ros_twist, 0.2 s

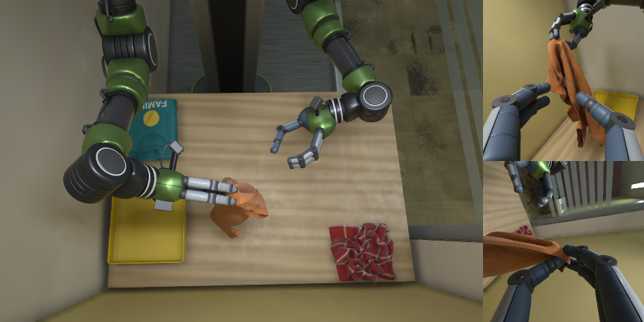R 594 6 503, 14 96 -25, 12 23 97, 0, tips 0 -5 141, 12 8 145, -12 9 145. L 491 134 409, 70 -71 -2, -65 -63 -42, 39, tips 0 28 145, 12 -28 146, -12 -28 146. Base. Camera 662 23 1093, -22 2 -97, 2 100 1

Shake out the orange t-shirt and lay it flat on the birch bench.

right_twist: {linear: {x: 0.003, y: -0.005, z: -0.020}, angular: {x: 0.02, y: 0.00, z: 0.26}}
right_gripper: {position: 0.000}
right_thumb: {thumb_x: 0.000, thumb_y: 0.000, thumb_z: 0.000}
right_index: {index_x: 0.000, index_y: 0.000, index_z: 0.000}
right_middle: {middle_x: 0.000, middle_y: 0.000, middle_z: 0.000}
left_twist: {linear: {x: 0.031, y: -0.017, z: 0.023}, angular: {x: -0.24, y: 0.21, z: 0.03}}
left_gripper: {position: 0.040}
left_thumb: {thumb_x: 0.000, thumb_y: 0.000, thumb_z: 0.000}
left_index: {index_x: 0.000, index_y: 0.000, index_z: 0.000}
left_middle: {middle_x: 0.000, middle_y: 0.012, middle_z: 0.000}
cmd_vel: {linear: {x: 0.000, y: 0.000}, angular: {z: 0.00}}
